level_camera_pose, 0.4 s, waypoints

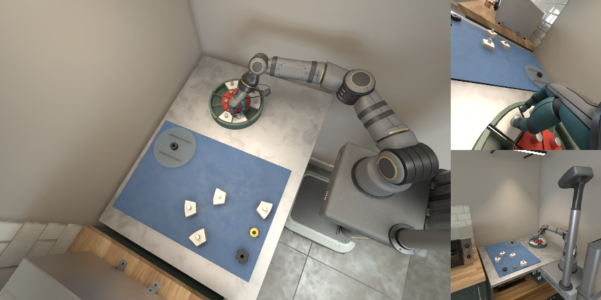R -29 777 456, 5 98 -17, -91 -2 -40, 8, tips 13 25 105, 13 53 106, 6 37 56. Base. Camera 855, -10 93 36, 99 10 0
R493694364505598483409498460008t500500500i500500500m500500500 B500500500

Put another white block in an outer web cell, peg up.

R486690338497596473400498504017t500495500i500506500m499500506
